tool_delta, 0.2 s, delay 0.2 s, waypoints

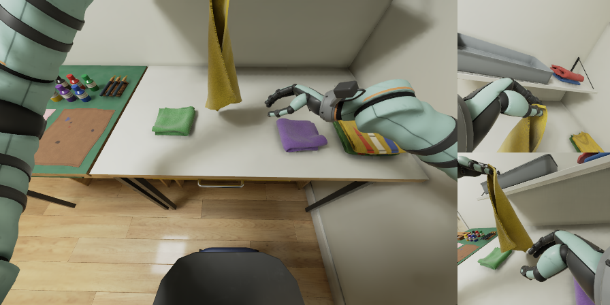R 106 263 299, -84 54 0, 0 0 100, 27, tips 13 21 104, 17 59 105, 3 62 105. L -23 74 423, 91 41 0, 0 0 -100, 0, tips 11 -33 106, 19 -43 106, 7 -44 106. Base. Head 0 41. Camera 1225, 0 84 54, 100 0 0

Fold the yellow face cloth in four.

R505518506510498494499t500498500i500501500m500498500 L500500500t505468484i497520490m497511494 B499499500 E500500
